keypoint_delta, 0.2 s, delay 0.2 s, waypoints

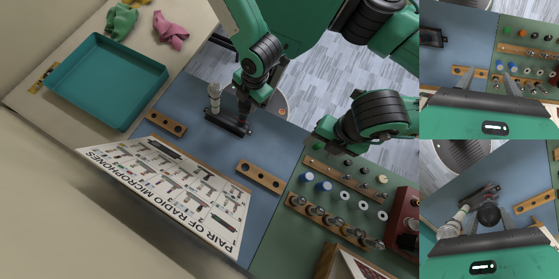R 99 545 315, 0 100 0, 64 0 -77, 49. L 299 534 159, 0 100 0, 84 0 -54, 67. Base. Camera 745, -4 94 33, 100 4 0

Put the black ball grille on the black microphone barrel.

R501499501554500504444499493 L499499501501501497502501500 B500500500
